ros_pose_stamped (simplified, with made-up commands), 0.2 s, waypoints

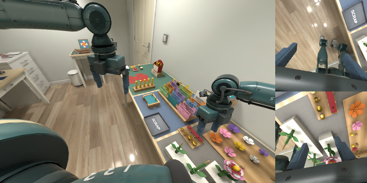R 403 -180 179, -19 -12 -97, 53 -85 0, 62. L 353 222 341, 0 0 -100, 0 -100 0, 110. Base. Camera 111 29 551, 74 27 -62, 34 -94 0
right_pose: {position: {x: 0.4027, y: -0.1801, z: 0.1786}, orientation: {x: 0.955, y: 0.275, z: -0.109, w: 0.029}}
right_gripper: {position: 0.0624}
left_pose: {position: {x: 0.3531, y: 0.2220, z: 0.3413}, orientation: {x: -1.000, y: -0.001, z: -0.001, w: 0.000}}
left_gripper: {position: 0.1100}
base: {forward: 0.0000, left: 0.0000, turn_left: 0.000}

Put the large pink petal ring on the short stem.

right_pose: {position: {x: 0.4290, y: -0.2162, z: 0.1562}, orientation: {x: 0.976, y: 0.197, z: -0.092, w: 0.019}}
left_pose: {position: {x: 0.3529, y: 0.2221, z: 0.3403}, orientation: {x: -1.000, y: -0.001, z: 0.000, w: 0.000}}
base: {forward: 0.0000, left: 0.0001, turn_left: 0.000}
